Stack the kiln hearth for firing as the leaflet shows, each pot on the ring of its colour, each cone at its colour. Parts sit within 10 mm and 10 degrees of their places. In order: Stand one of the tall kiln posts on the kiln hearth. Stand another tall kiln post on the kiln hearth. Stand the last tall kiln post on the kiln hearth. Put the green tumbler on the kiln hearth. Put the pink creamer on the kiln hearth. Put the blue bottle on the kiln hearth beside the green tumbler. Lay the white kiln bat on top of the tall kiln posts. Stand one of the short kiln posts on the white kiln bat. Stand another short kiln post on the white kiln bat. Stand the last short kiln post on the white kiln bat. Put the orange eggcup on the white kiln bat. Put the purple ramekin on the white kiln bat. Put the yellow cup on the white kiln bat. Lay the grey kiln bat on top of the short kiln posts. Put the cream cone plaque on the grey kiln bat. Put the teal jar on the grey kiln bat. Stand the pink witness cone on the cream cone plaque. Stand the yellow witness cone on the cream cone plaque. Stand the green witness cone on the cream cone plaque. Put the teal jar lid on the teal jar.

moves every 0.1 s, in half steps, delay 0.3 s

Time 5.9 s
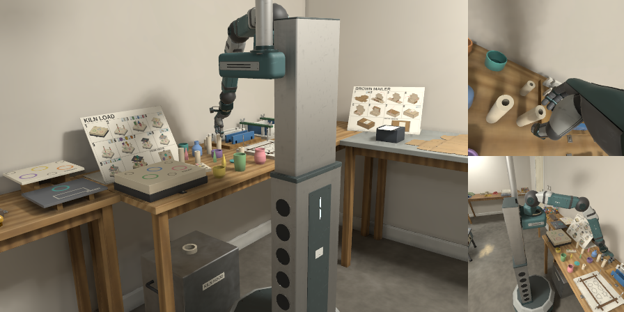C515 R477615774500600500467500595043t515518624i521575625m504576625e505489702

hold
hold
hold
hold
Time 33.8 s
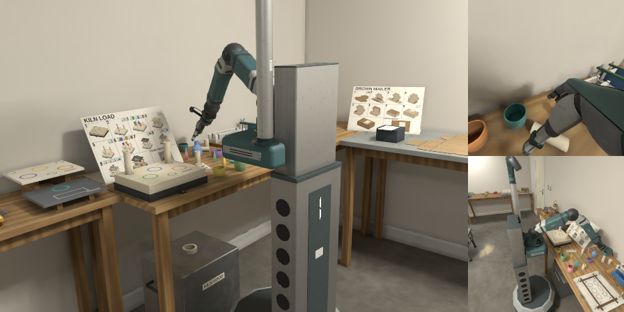C515 R444617776451587505511500599068t515491624i515603624m506543575e499512687

Rt500513501i500486501
R500502500i500487500
Ri500490500
Ri500489500
Rt500501498i500489500
Rt500506499i500496500
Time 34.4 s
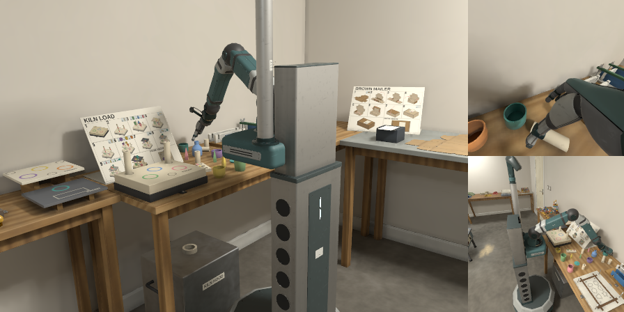C515 R444617776451587505511500599050t515502626i515589626m506543575e499512687

Rt500508500i500496500
Rt500510500
Rt500499500
Rt500503499i500493499m500500498
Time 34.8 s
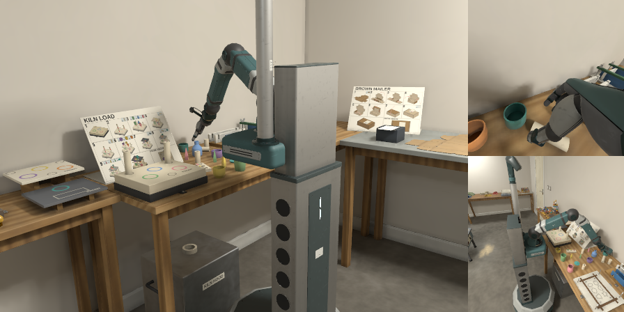C515 R444617776451587505511500599039t515506625i515578626m506543575e499512687

R501512497t500504500i500499500m501500500
R503536496t500504500i500501500
R503552496t500501500i500501500m500500501
R501556497t500502500i500501500
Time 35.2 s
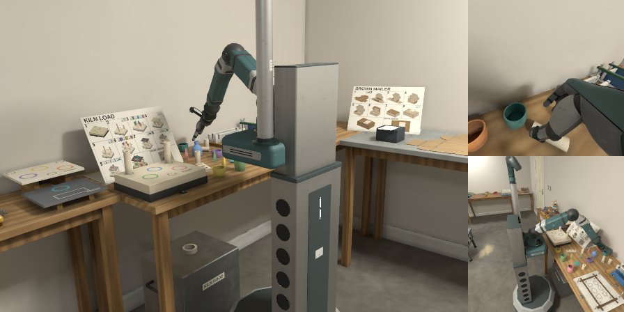C515 R444617776451587505511500599032t515512625i515575625m506543574e499512687

R500548500i500501500
R500536500
R500520500
R502508499
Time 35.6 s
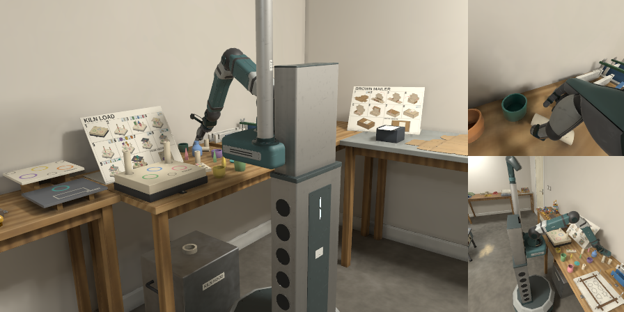C515 R444627775451587505511500599028t515516625i515575625m506543574e498518690

hold
hold
R500500500
hold
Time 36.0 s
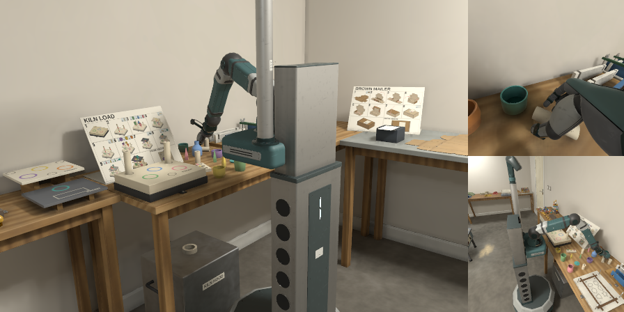C515 R444632775450587505511500599027t515517625i515576625m506543574e497522692

hold
Rt500505500i500495500
hold
Rt500505500i500495500
Rt500505500i500495500
Rt500505500i500495500
Rt500505500i500495500
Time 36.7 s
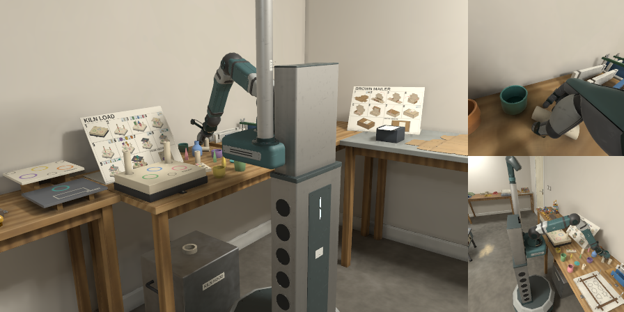C515 R444632775451587505511500599021t515521625i515572625m506543574e497522692

Rt500505500i500495500
Rt500505500i500495500
Rt500501500i500497500
Rt500504499i500496499m500500499
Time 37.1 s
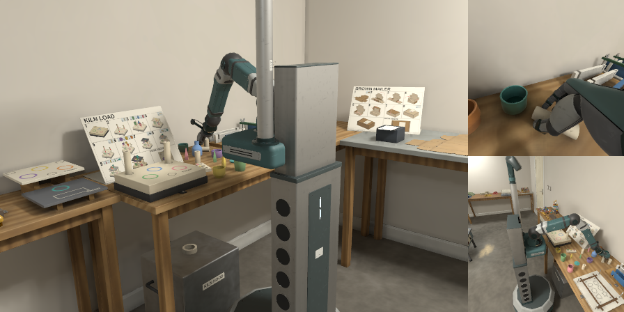C515 R444632775451587505511500599013t515527625i515566626m506543574e497522692

Rt500505498i500495498m500500497
Rt500507498i501493498
Ri501494499m500500497
Rm500500497
Rm500500497
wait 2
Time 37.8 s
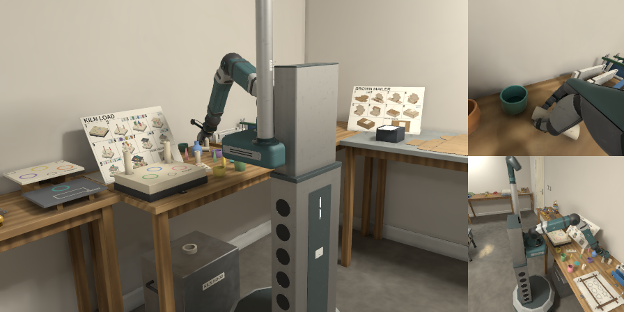C515 R444632775451587505511500599011t515528624i515564625m506543571e497522692

R504476500500502500500
R511454499m500501499
R519446497501504502500
R525450496500504500500
